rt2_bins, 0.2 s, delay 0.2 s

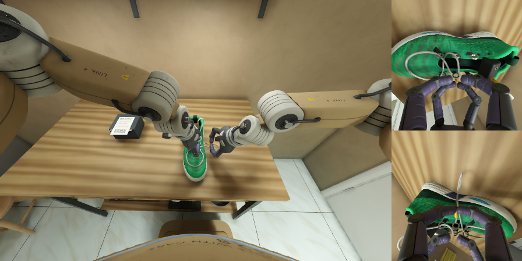R 428 -63 73, 42 39 -82, -89 -1 -46, 1, tips 0 -9 130, 0 8 131. L 416 -12 101, 37 -28 -88, 93 5 37, 13, tips 0 15 130, 0 -14 131. Base. Head 0 48. Camera 105 -1 520, 67 0 -75, 0 -100 0

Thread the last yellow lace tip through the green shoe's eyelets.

0 128 129 128 128 128 128 255 128 128 128 128 128 128 128 128 127 128 128 128 228 128 128 128 128 128 128 128 128 128 128 128
